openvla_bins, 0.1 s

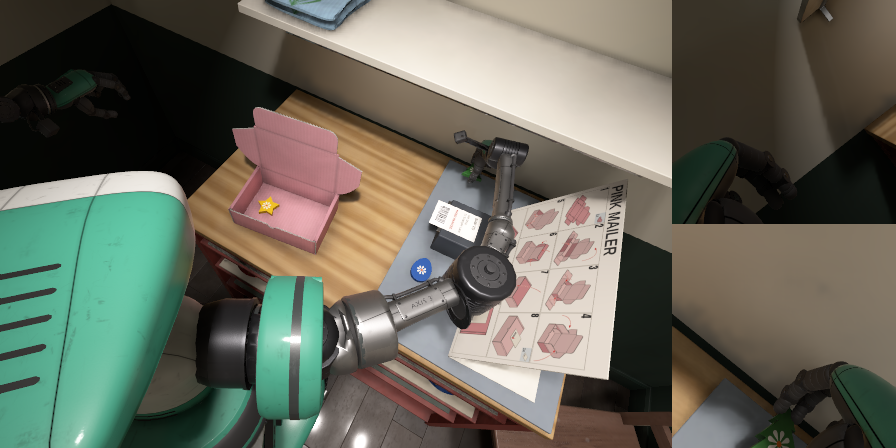R 387 -151 952, -7 47 88, 43 -78 45, 55, tips 15 12 124, 25 82 125, 5 82 125, -10 41 57, -21 40 52. L -530 -291 824, 26 5 96, -52 85 9, 36, tips 15 -21 124, 24 -72 125, 6 -73 125, -10 -40 66, -21 -39 60. Base. Camera 1640, 6 -50 -87

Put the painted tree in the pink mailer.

109 126 122 136 120 112 105 128 128 128 128 128 128 128 128 128 128 128 128 128 128 128 128 128 128 128 128 128 97 128 128 128 128 128 128 128 128 128 128 128 128 128 128 128 128 128 128
